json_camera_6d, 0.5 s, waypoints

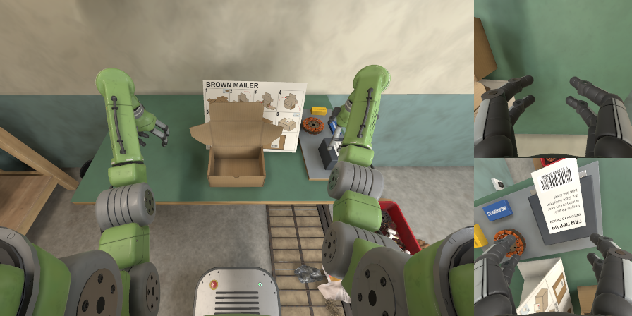R 390 -93 756, 3 50 87, -25 84 -48, 118, tips 19 -67 147, 18 67 147, -18 67 147, -18 -67 147. L -311 -69 705, -1 46 89, -100 0 -1, 57, tips 18 34 146, 18 -39 146, -18 -39 146, -18 30 146. Base. Head 0 54. Camera 702, 0 -59 -81
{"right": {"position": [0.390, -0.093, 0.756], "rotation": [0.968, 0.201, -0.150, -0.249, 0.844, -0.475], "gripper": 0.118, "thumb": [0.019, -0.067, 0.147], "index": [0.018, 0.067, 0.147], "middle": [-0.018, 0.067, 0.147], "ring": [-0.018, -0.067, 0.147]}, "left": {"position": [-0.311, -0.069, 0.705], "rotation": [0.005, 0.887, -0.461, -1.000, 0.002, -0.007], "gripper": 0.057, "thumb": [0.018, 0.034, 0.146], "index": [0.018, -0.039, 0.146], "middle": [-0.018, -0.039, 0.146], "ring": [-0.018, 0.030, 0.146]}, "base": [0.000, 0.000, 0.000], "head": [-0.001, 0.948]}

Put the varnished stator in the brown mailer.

{"right": {"position": [0.390, -0.096, 0.762], "rotation": [0.968, 0.199, -0.152, -0.248, 0.841, -0.480], "gripper": 0.118, "thumb": [0.019, -0.067, 0.147], "index": [0.018, 0.067, 0.147], "middle": [-0.018, 0.067, 0.147], "ring": [-0.018, -0.067, 0.147]}, "left": {"position": [-0.312, -0.071, 0.711], "rotation": [0.005, 0.884, -0.467, -1.000, 0.002, -0.006], "gripper": 0.060, "thumb": [0.018, 0.038, 0.147], "index": [0.018, -0.038, 0.146], "middle": [-0.018, -0.038, 0.146], "ring": [-0.018, 0.038, 0.147]}, "base": [0.095, 0.002, 0.003], "head": [-0.002, 0.948]}
